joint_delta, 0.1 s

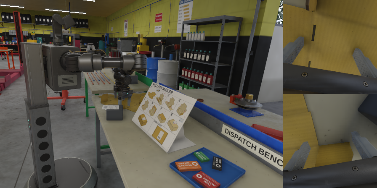R joints 94 31 -111 116 -72 -4 69, 450 -219 837, -2 0 -100, -97 -24 2, 88. L joints 92 -3 -114 76 -68 3 -1, 547 16 818, 6 3 -100, 15 -99 -2, 104. Torso joints 703. Base. Camera -288 -1354 1327, 60 75 -28, 79 -61 5

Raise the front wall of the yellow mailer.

R490474501483505500561500 L480491487474515492487500 T501 B500500500
